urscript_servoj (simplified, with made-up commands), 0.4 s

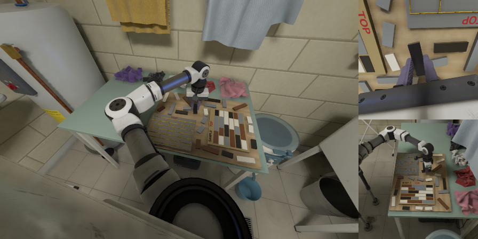R joints -59 92 84 98 88 96 125, 756 95 842, 1 0 -100, -28 96 0, 22. Torso joints 532. Base. Camera 244 24 1320, 62 20 -76, 31 -95 0
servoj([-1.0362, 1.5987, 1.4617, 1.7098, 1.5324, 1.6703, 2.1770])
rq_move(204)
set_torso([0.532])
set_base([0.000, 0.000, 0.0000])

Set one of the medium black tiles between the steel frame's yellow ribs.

servoj([-1.1623, 1.6096, 1.4331, 1.8229, 1.5000, 1.6935, 1.8827])
rq_move(254)
set_torso([0.527])
set_base([0.000, 0.000, -0.0004])
